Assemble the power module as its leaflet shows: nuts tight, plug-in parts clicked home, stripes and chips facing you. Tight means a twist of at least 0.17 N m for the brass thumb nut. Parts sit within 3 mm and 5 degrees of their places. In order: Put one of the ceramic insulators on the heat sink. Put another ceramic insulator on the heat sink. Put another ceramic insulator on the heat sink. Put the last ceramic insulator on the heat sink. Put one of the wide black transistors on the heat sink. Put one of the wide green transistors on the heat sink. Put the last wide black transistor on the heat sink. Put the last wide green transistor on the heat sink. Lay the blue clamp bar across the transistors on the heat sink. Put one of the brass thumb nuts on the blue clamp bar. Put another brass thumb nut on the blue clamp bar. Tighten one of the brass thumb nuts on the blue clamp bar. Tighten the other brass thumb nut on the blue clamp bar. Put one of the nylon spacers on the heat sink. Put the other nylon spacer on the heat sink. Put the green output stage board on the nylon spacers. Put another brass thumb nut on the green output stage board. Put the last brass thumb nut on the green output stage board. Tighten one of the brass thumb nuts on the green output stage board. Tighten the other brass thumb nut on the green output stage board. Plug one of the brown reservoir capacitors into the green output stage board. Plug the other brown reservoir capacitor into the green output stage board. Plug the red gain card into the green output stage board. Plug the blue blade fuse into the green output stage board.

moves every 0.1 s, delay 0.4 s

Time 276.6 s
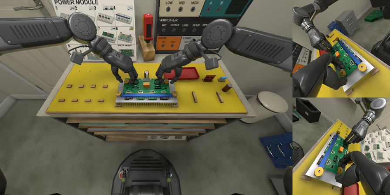C558 R525583326501600500400501505028t515525624i524569626m506569625r490540566l478539559e613537283 L478583327500600500400500504029t515475625i524431625m506432625r490460566l479461560e396523284 E500545

R501499499500477500500 L501499499500477500500
R500499499501479499500e481498511 L501499499500478500500
R500500499501479499500 L500499499500478500500e532466491
R500499499500478500500e480494510 L500498498500478500500e523480495
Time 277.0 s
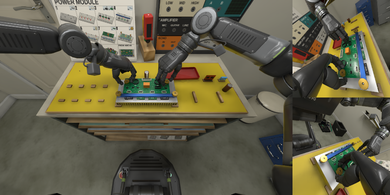C558 R525583326500600500413500450028t515525624i524569626m506569625r490540566l478539559e603543292 L479583327501600500413501451029t515475625i524431625m507431625r490460566l479461560e396509275 E500545

R500500500500476500500 L500500498500476500500e512493500
R499498500500475500500 L500499500500475500500e504502505
R499499499500476499500 L501499500500474500500e499510510
R499499499500473499500 L501499500500472500500e498513514
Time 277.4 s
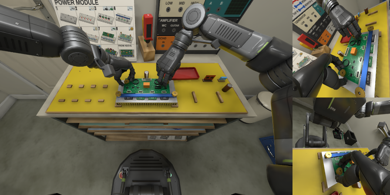C558 R525583327500600500433500425028t515525624i524569626m506569625r490540566l478539559e596543296 L478583327500600500433501426029t515475625i524431625m507431625r490460566l479461560e408492271 E500545

R500500499501463499500e470484508 L501499500500463500500e503520523
R500499500501452500500e464465506 L501498500500452500500e515520530
R499498499500446500500e460456502 L500499499500445500500
R499498499500446500500e465463499 L501499499500445501500
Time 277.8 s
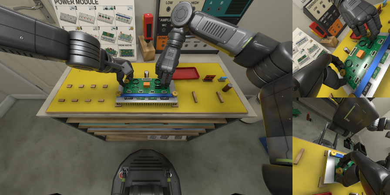C558 R525583326500600500464500407028t515525624i524569626m506569625r490540566l478539559e587542300 L479583326500600500464500407029t515475625i524431625m507431625r490460566l479461560e410492271 E500545

R501498499500464500500 L502499498500463501500e537496512
R501499499500485500500 L502500498500485501500
hold
R499499499
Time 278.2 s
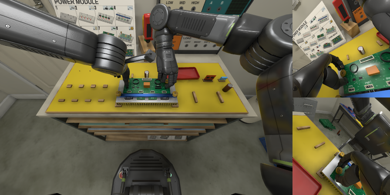C558 R525583327500600500532500405028t515525624i524569626m506569625r490540566l478539559e574530302 L479583327501600500532500405029t515475625i524431625m507431625r490460566l479461560e417497281 E500545

L500499499500500500500
hold
Rt500505500i500494500m500495500 Lt500494500i500504500m500505500
R500499499500501500500 L500499499500501500500
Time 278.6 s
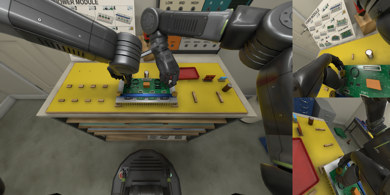C558 R525583327500600500553500415028t515525624i524569626m506569625r490540566l478539559e569525302 L479583327500600501553501415029t515475625i524431625m507431625r490460566l479461560e426496284 E500545

R500499499500502500500t500505500i500493500m500495500 L500499499500502500500t500494500i500504500
R500499499500503500500t499500500i500493500m500495500 L500499499500503500500t500499500i500505500m500505500
R501499499500513500500t500499500i500497500m500495500e503499499 L500499499500513500500
R501500499500534500500t500503499i499497499m500499499 L499499499500534500500t500500499i500505500m499500500
R500500499500550500500t501509498i499496498m500498498e523502496 L499499498500550500500t500494498i499501499m499501499
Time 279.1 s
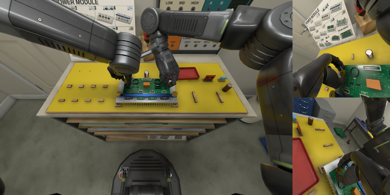C558 R525583327500600500552501415022t515528625i524564626m506565625r490540566l478539559e569526302 L479583327500600501553501415022t515472625i524434625m507435625r490460566l479461560e426496284 E500545

R500500499500556500500t501512497i499494498m500495497r500500497l501500498 L500500498500556499500t500489498i499502499m500503499r500499498l500499498e438531488
R500499499500553500500t501513497i499493498m500493498 L500499498500553499500t501487497i499505498m500505498r500500497l501500497
R500499499500545501500t501512497r500500497l501501497 L499499499501546499500i499507498m500506498l501500497
R501499499500539501500r500500497l501500497 L500499499501540500500t500490497r500500497l501500497
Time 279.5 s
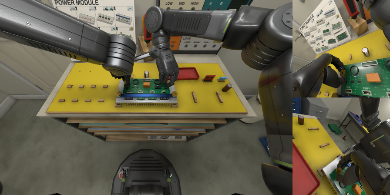C558 R525583327500600501532501405019t515528625i524561626m506563626r490540566l478539559e571526302 L479583327499600500531500405020t515472625i524438626m507437626r490460566l479461560e420498283 E500545

R501499499500537501500r500500497 L500499499500537500500r500500497
R501499499500536500500m499493497r500500497l500500498 L500499499500536500500r500500497l500500498e483527501
R501499499500535500500 L500499499501536500500r500500497l500500498e482543507
R500499499501535500500r500501497l500500498 L500499499501536500500e486551511
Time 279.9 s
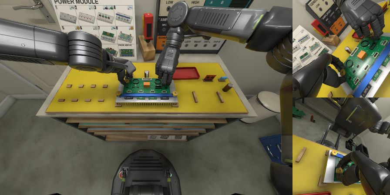C558 R525583326501600500458501409016t515530624i524560626m507563625r490540563l479539557e586526297 L479583326500600500458500409017t516468624i524437625m506437625r490460563l479461557e398508277 E500545

R501499499501539500500 L500499499500540500500r500499497l500499498e495555516
R501499499501543500500t502512497l500501498 L499499499500544500500
R501499499500546500500 L499500499500546500500
R501500498500548501500r499501499l500501499e511470474 L500500499500548500500r500499499l500499499
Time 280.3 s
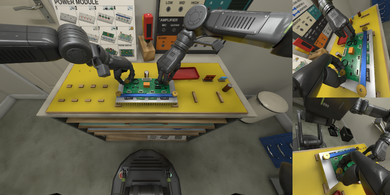C558 R525583326501600500418500442016t514530624i524560626m506562625r491540559l479540554e598525291 L479583327500600500418500442017t516469624i524437625m506437625r490460560l479461554e390520277 E500545

R501499498501546501500 L500499499500547500500
R500499498501536500500 L500499499500537500500
R500499498500526499500t503511497r500502499l500501499e475457486 L500499499500527500500r499499499l500499499
R500499498500522499500 L500499499500522500500
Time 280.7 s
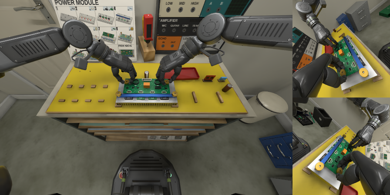C558 R525583327501600500400501500016t514530624i524560626m506563625r491541557l479540552e607519282 L478584327500600500400500499016t516468624i524437625m506437625r490459557l479460552e391538284 E500545

R501499498500521499500e471468491 L499499499501520500500
R501500498500520499500e481482495 L499499499501520501500
R501500498500521499500e486489498 L500499499500521501500
R501500498500523499500e487492499 L500499499500523501500
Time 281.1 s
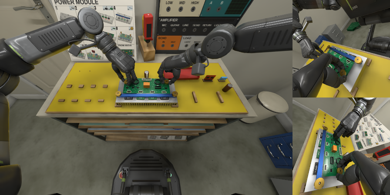C558 R524583326500600500414500552016t514530624i524560626m506563625r490542556l478541552e602501273 L478583327501600499415501552016t515469624i524437625m506437625r490459557l478459551e401542292 E500545

R500500498500524499500e492497503 L500499499500524500500
R500500499500525499500e498505508 L500499499500524500500
R500500499501525499500e501511512 L500500499500524501500
R500500498500534498500e499518521 L500500499501534501500e529488509
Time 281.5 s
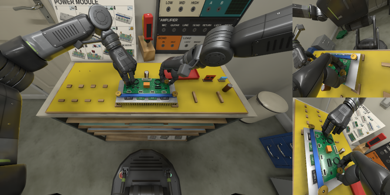C558 R525583326499600499434500575016t514531624i524560626m506564626r490543556l478542551e594491270 L478583327501600500434501575016t515469624i524437625m506437625r490458556l478458551e409542297 E500545

R500500499500547499500e491525532 L500500499501547501500e538469507
R500500499500557499500e472518534 L501499499501556500500e543456503
R500500499500558499500 L500499499500556500500e539461500
R499500498500541498500 L499499499500541500500e525478499
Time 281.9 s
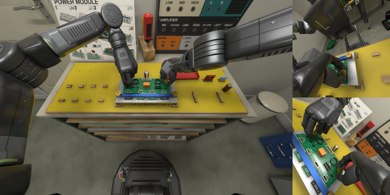C558 R524583326499600500464500593016t514531624i524560626m506564626r490543556l478542551e593492272 L478583327501600499464501593016t515469624i524437625m506437625r490458556l478458551e417542300 E500545

R499499498500519498500 L499499499500519501500t498490497r500499500
hold
L500500499500500500500
hold
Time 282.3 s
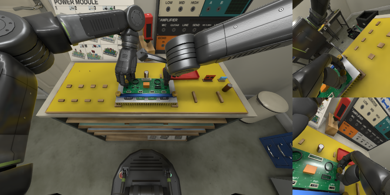C558 R524583327498600500536501593016t515531624i525560626m506563625r490543556l478542551e583498283 L478583327500600500536500593016t516469624i524437625m506438625r490458556l478458551e432528302 E500545

Rt502509498m500493498 L499499499t500491498i499505499
Rt501504499i499497499m500497499 Lt500496499i500502499m500502499
R500499498499498499500t500499500i500501500m500500499 L500499499500498500500t500501500i500499500m500499500
Rt500499500i500501500m500501500
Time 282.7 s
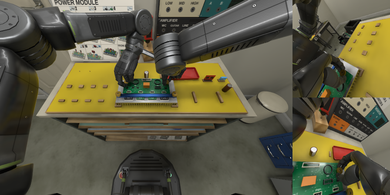C558 R524583327499600500552500586016t515531624i525560626m506563625r490543556l478542551e578497284 L479584327500600499552501586016t514469624i524438625m506438625r490457556l478458551e435526302 E500545

R500499498500497499500t500498500i500501500m500501500 L500498499500497500500t500501500i500498500m500498500
R500499499500481500500t500498500i500502500m500502500 L499498499501482500500t500502500i500498500m500498500e494499499
R500498499500460500500t500496500i500503500m500503500 L499498499501460500500t500504500i500496500m500496500
R501498498500447500500i499507499m500504499r500498504l500499504e553516485 L499498499500447500500e472502495
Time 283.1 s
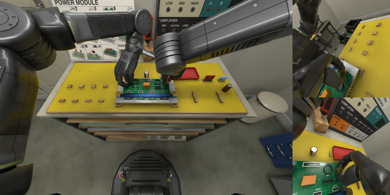C558 R524583327499600500550500586019t515530624i525562626m506565626r490543556l478542551e578497284 L479584327500600499550501587019t514470624i524437625m506437625r490457556l478458551e435526302 E500545

R501498498500444500500i499505499m500502500r500499504l500499503 L500498499500444499500r500501502l500501501
R501498499501449500500r500498507l501498506 L499498498500449499500l501502503e463498489
R500499500501457500500l500499503 L499499498500457499500t501500500r500502506l501502506e464504489
R500499500500462500500r500500503l500500503 L499499499500462499500i500499500r500501504l500500504
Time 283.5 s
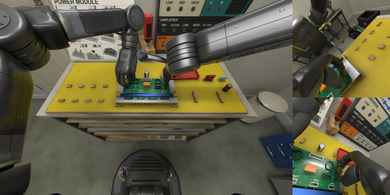C558 R524583326500600499515501599024t515527624i525565626m506567626r490543556l478542551e587499282 L478583327500600500515500599025t514473624i524433625m506433625r490457556l478458551e432526301 E500545

R500499500500463501500i500499500r500500502l500500502 L499500499500463499500m501499500l500501503e465513488
R500498500500463501500r500500502l501499502e521540505 L499498499500464499500r500500502l500500502
R500499500501464500500l501500501e520553511 L499499498500464499500
R501500499500462500500r500500502l501500501e512557515 L500498498500462500500r500500502l501500502
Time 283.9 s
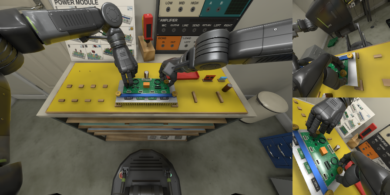C558 R524583326501600500448501585029t515525624i524569625m506569626r490541563l478539557e605507276 L478583327500600500448500586028t515475624i524432625m506432625r490459561l479460555e417526297 E500545

R501499499500458500500e501557519 L500498498500458500500r500500502
R501500499500453500500e491550522 L500500499500454500500r500500502
R501499500500453500500 L500498499501454499500r500500502l500500501
R499499499500455500500 L500499498500456499500
